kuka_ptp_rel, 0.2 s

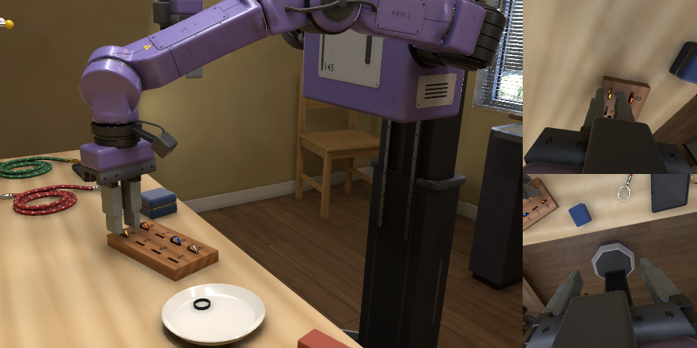R joints 135 16 58 89 106 94 -152, 488 -40 241, 0 0 -100, 0 -100 0, 94. L joints 107 -10 2 40 23 -78 -41, 666 139 42, 0 0 -100, -95 -30 0, 20. Torso joints 755. Camera 863 851 353, -50 -81 -31, -85 52 2

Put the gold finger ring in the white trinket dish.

L: PTP_REL {A1 -0.78, A2 0.02, A3 -0.11, A4 -0.47, A5 -0.18, A6 0.38, A7 -0.15}
